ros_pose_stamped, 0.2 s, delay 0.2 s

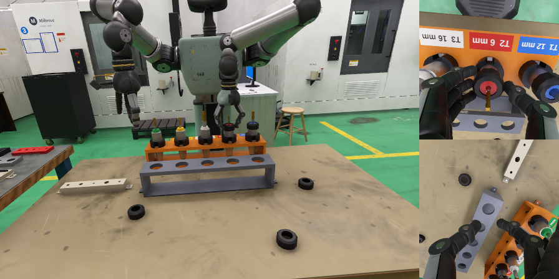R 597 -258 268, 0 1 -100, -87 -49 -1, 23, tips 0 -21 145, 23 103 129, 0 20 147, -23 103 129. L 382 55 168, 0 -1 -100, -3 100 -1, 45, tips 0 31 145, 23 -27 146, 0 -32 147, -23 -27 146. Base. Camera 1265 -27 450, -93 0 -36, 2 100 -5
right_pose: {position: {x: 0.5970, y: -0.2579, z: 0.2677}, orientation: {x: -0.864, y: 0.503, z: 0.002, w: 0.005}}
right_gripper: {position: 0.0233}
right_thumb: {thumb_x: 0.0000, thumb_y: -0.0215, thumb_z: 0.1450}
right_index: {index_x: 0.0230, index_y: 0.1027, index_z: 0.1291}
right_middle: {middle_x: 0.0000, middle_y: 0.0195, middle_z: 0.1469}
right_ring: {ring_x: -0.0230, ring_y: 0.1027, ring_z: 0.1291}
left_pose: {position: {x: 0.3820, y: 0.0548, z: 0.1676}, orientation: {x: 0.017, y: -1.000, z: 0.005, w: 0.002}}
left_gripper: {position: 0.0452}
left_thumb: {thumb_x: 0.0000, thumb_y: 0.0311, thumb_z: 0.1449}
left_index: {index_x: 0.0230, index_y: -0.0273, index_z: 0.1463}
left_middle: {middle_x: 0.0000, middle_y: -0.0317, middle_z: 0.1469}
left_ring: {ring_x: -0.0230, ring_y: -0.0272, ring_z: 0.1462}
base: {forward: 0.0000, left: 0.0000, turn_left: 0.000}

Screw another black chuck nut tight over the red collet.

right_pose: {position: {x: 0.5972, y: -0.2575, z: 0.2677}, orientation: {x: -0.864, y: 0.503, z: 0.001, w: 0.004}}
right_thumb: {thumb_x: 0.0000, thumb_y: -0.0217, thumb_z: 0.1449}
right_index: {index_x: 0.0230, index_y: 0.1024, index_z: 0.1294}
right_middle: {middle_x: 0.0000, middle_y: 0.0196, middle_z: 0.1469}
right_ring: {ring_x: -0.0230, ring_y: 0.1028, ring_z: 0.1293}
left_pose: {position: {x: 0.3830, y: 0.0567, z: 0.1672}, orientation: {x: -0.148, y: -0.989, z: 0.004, w: 0.001}}
left_gripper: {position: 0.0284}
left_thumb: {thumb_x: 0.0000, thumb_y: 0.0086, thumb_z: 0.1375}
left_index: {index_x: 0.0230, index_y: -0.0175, index_z: 0.1438}
left_middle: {middle_x: 0.0000, middle_y: -0.0155, middle_z: 0.1432}
left_ring: {ring_x: -0.0230, ring_y: -0.0175, ring_z: 0.1437}
base: {forward: -0.0001, left: 0.0000, turn_left: 0.001}
